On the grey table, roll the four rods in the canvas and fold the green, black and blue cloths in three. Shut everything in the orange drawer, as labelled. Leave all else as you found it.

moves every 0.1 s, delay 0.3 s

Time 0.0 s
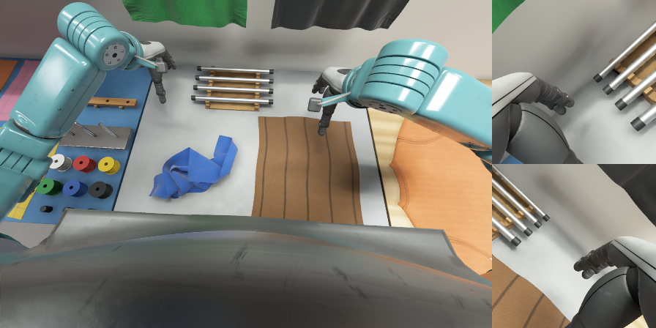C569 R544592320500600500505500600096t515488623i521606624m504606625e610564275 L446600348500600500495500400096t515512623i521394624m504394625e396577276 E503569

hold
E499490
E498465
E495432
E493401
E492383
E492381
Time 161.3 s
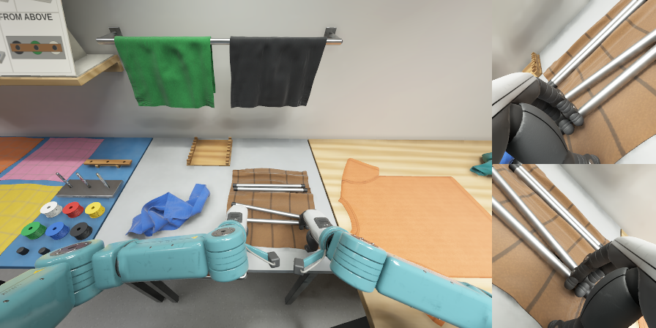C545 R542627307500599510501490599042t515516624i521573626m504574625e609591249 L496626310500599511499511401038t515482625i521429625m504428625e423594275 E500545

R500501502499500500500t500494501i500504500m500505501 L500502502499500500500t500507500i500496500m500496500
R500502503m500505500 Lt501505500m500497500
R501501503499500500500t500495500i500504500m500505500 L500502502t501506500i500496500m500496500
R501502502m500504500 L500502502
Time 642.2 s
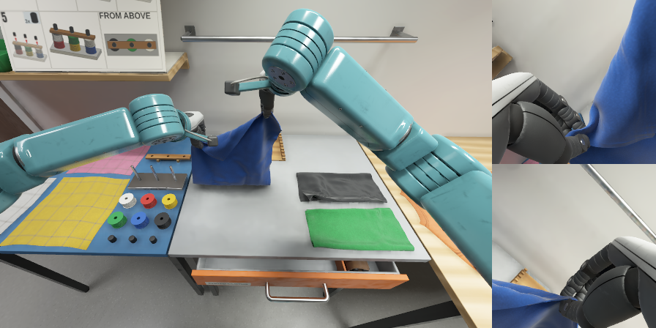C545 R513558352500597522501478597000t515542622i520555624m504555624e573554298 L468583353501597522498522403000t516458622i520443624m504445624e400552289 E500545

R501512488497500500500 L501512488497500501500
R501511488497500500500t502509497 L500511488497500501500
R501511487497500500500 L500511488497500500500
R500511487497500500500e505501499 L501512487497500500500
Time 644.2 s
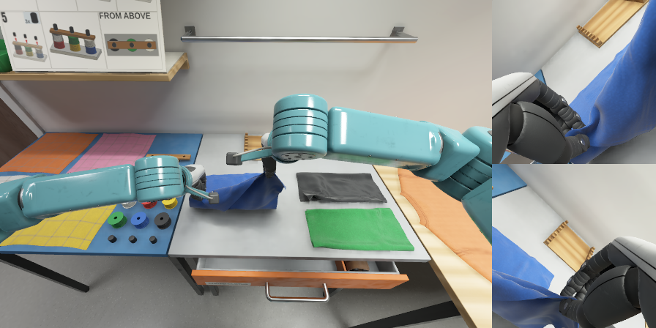C545 R514582324501600500502500600000t515543622i520555624m504555624e585548296 L469607325500600500498500400000t516458622i520444624m504445624e397562283 E500545

R500511488496500500500 L500511488496500500500
R501511488496500500500 L500509489497500500500
R501506493 L500506493
hold
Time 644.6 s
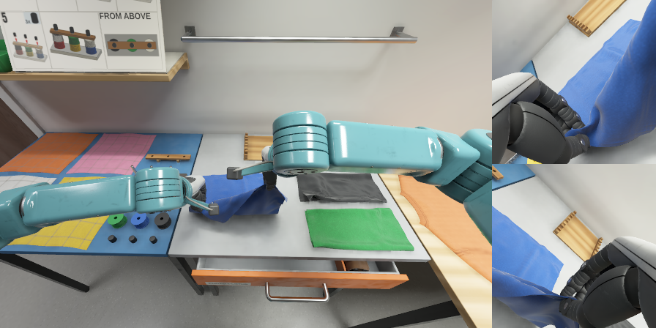C545 R514587319500600495502505600000t515543622i520555624m504555624e586549296 L469612319500600495498495400000t516458622i520444624m504445624e396564282 E500545

R500500500
hold
hold
hold
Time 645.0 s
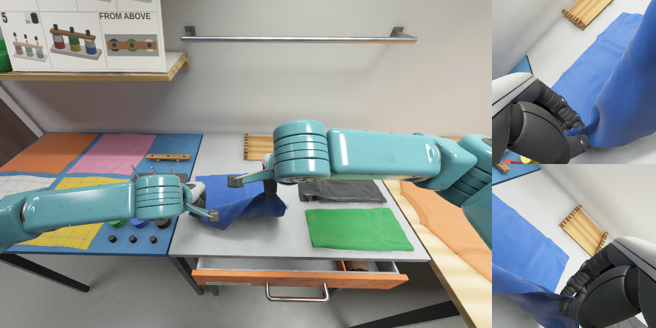C545 R514590316500600492502508600000t515543622i520555624m504555624e586551295 L469614317500600493498493400000t516458622i520444624m504445624e396566281 E500545

hold
hold
hold
hold
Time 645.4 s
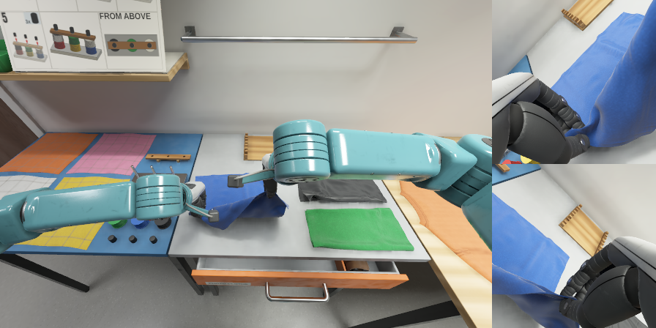C545 R514590316500600492502508600000t515543622i520555624m504555624e586551295 L469614317500600493498493400000t516458622i520444624m504445624e396566281 E500545

hold
hold
hold
hold
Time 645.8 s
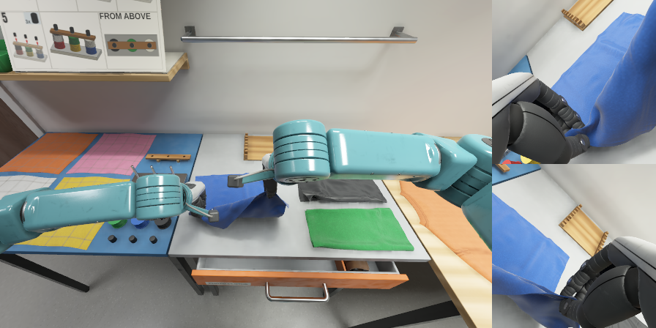C545 R514590316500600492502508600000t515543622i520555624m504555624e586551295 L469614317500600493498493400000t516458622i520444624m504445624e396566281 E500545

hold
R500506497499500500500 L500503498499500500500
R500511493498500500500 L500506495
R501513492498500500500 L500508494499500501500
R501513493498499501500 L500508495498500501500
R501513493498499501500 L501509495
R501513493498500500500 L501508495499500500500
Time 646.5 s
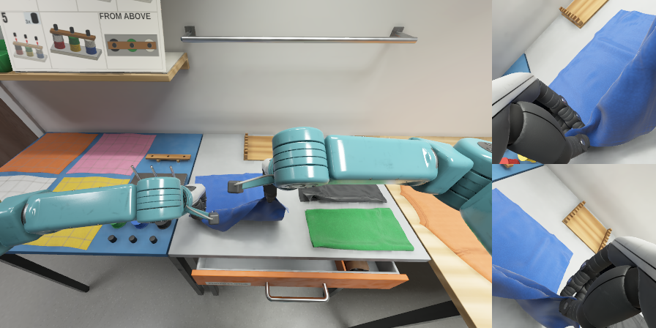C545 R514593314500600491502509600000t515543622i520555624m504555624e586552295 L469616316500600492498492400000t516458622i520444624m504445624e396566281 E500545

R500513493498500500500 L500507495499500500500
R500513495498500500500 L500506496
R501514496 L500506497
R502515497e502505498 L500505498
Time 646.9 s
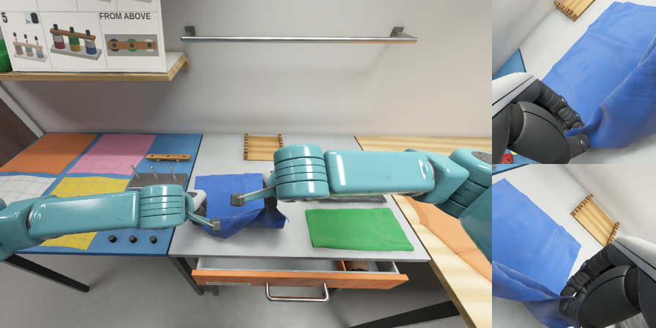C545 R515598311500599488501512599000t515543622i520555624m504555624e587556294 L469619313499600490498490401000t516458622i520444624m504445624e396568280 E500545

R502515497e503504498 L500504498
R501514498 L500504498
R501515498 L500504499
R501514498 L500503499e500498500
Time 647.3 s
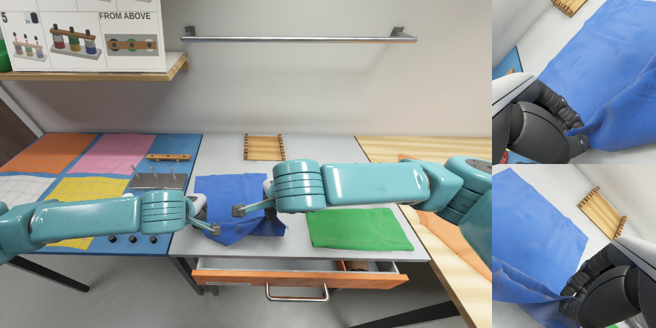C545 R515604309500599486501514599000t515543622i520555624m504555624e588559293 L469621312499599490498490401000t516458622i520444624m504445624e396569280 E500545

R501509499 L500502499e499497501
hold
hold
hold
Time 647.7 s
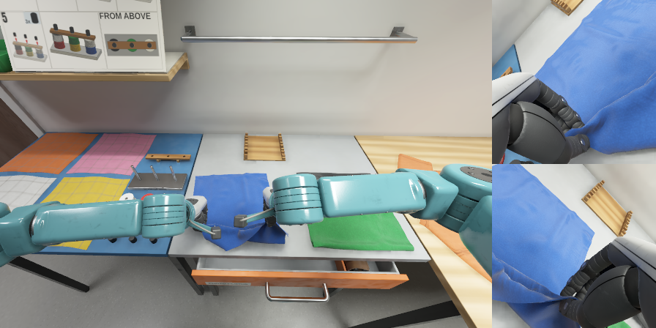C545 R515610308500599486501514599000t515543622i520555624m504555624e589562292 L469623311499599490498490401000t516458622i520444624m504445624e396570279 E500545

R500499500
R500498500t501505498i500495498m500501500 L500499500t500496498i500505498m501499499
Rt501493501i501505500m500508501 Lt500507501i501496500m500492501
R500498500501500500500t500483502i501512501m500513501 L500499500t499516502i501489501m500487501
Rt500481502i500514501m500512501 L500499500501500499500t499518502i501487501m500488501
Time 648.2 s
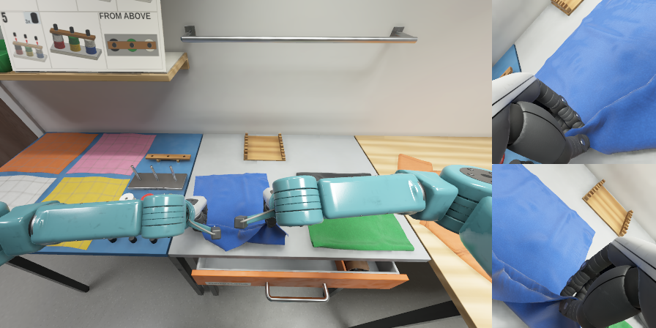C545 R516611308500599486501514599000t515543622i520555624m504555624e589562291 L469623311499599490498490401000t516458622i520444624m504445624e396569280 E500545

R500498500t500487501i500510501 L499498500t499512502
R500498500i500504500 L499498500
R500497500501501500500t500499500 L500497500i500499500
R500496501t500496500i500503500m500504500 L500495501501500500500t500504500i500496500m500496500
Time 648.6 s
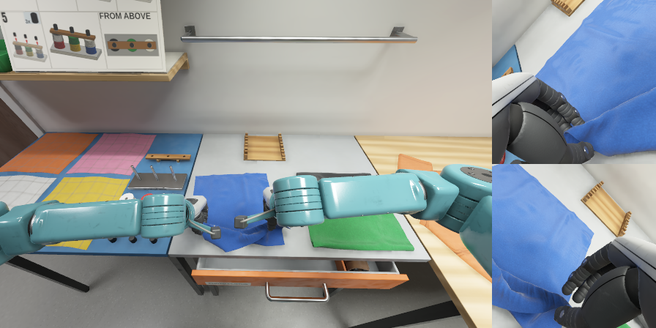C545 R516610308500599487501513599021t515530624i521565625m504566625e589562291 L469622312500600490498490400021t515470624i521435625m504434625e396569279 E500545

R499495502501500500500 L500492502i500497500
R499494503i500503500 L499490503501500500500
R499493505501500500500 L499488504502500500500
R499492508503500500500 L498485506503500500500
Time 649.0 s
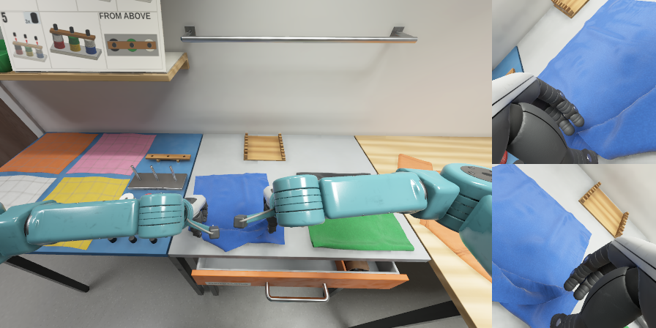C545 R516609308500599488502512599031t515524624i521570625m504570625e589561292 L469621312500600491498491400031t515476625i521430625m504430625e395569279 E500545

R499491511505500500500 L498483509503500500500
R499491514506500500500 L499482511503500500500
R499492517505500500500 L499482513503499500500
R499495520504499500500 L498485515503499500500
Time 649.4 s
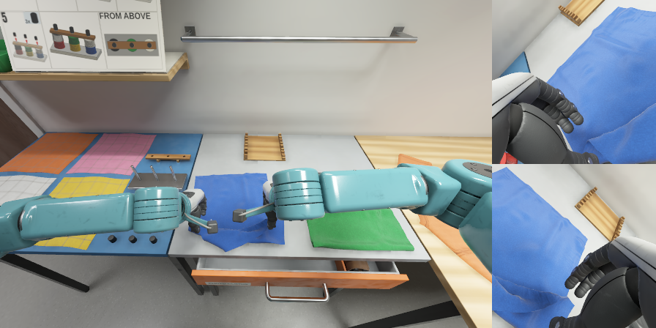C545 R515606311500600490502510600037t515521624i521573625m504573625e588560292 L468616314500600494498494400037t515479625i521428625m504427625e395567280 E500545

R499498522504499500500 L498489517502499500500
R500503524503498500500e501496500 L498495519501498500500
R500507525501497500500e501496500 L498499521501498500500
R500509527500497500500 L498502522501498500500
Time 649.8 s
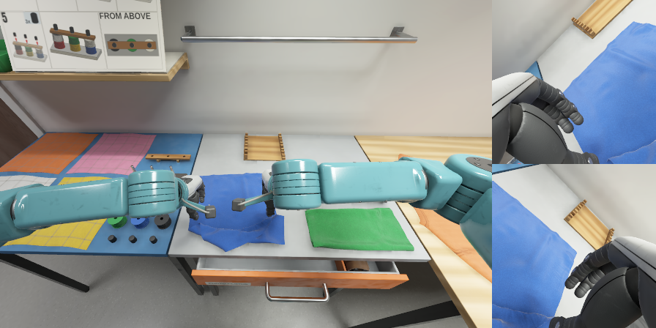C545 R515602318500600498501502600037t515521624i521573625m504573625e588558293 L468608319500600498499498400037t515479625i521428625m504427625e395564281 E500545

R500509527 L498503522500497500500
R500509527500498500500 L498503523500497500500e506497506
R500509526501497500500 L499503521501497500500e506497506
R500506516 L499502513
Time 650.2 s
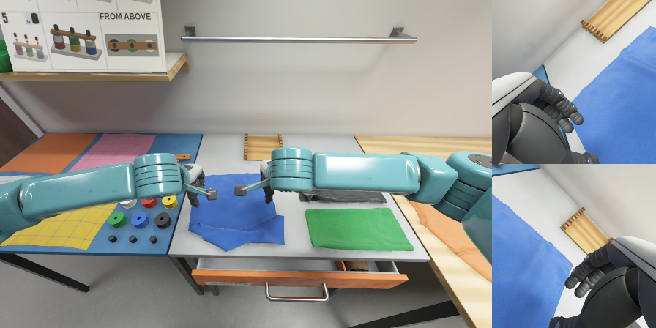C545 R515605330500600500498500600037t515521624i521573625m504573625e588557293 L467608328500600500502500400037t515479625i521428625m504427625e396563283 E500545

hold
R500500500500500501500 L500500500500500500500
L500500500
hold
